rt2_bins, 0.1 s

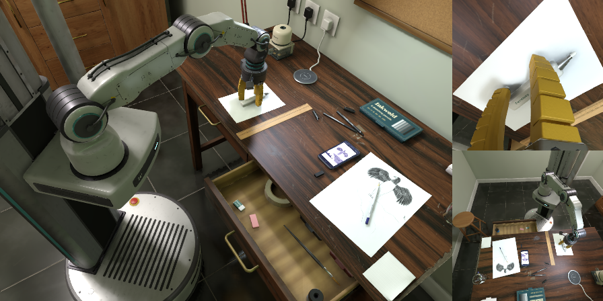R 399 470 121, 0 0 -100, 97 26 0, 56. Camera 507 -424 891, -14 62 -77, 97 23 0

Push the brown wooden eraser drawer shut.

0 128 127 137 128 128 128 116
